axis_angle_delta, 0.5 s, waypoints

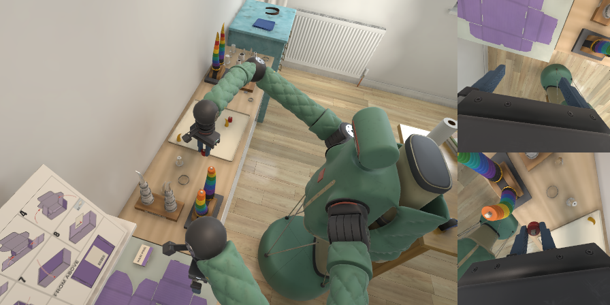R 675 78 281, 0 0 -100, 93 -36 0, 25. L 544 524 348, 0 0 -100, 0 -100 0, 110. Base. Camera 502 732 1102, 7 -63 -77, -97 -23 10

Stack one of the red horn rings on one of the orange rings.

right position: -4.7 7.0 4.5; rotation: 0.01 0.02 1.00 17.5; gripper: 0.0
left position: -0.1 0.0 0.0
base: 0.0 0.0 0.0
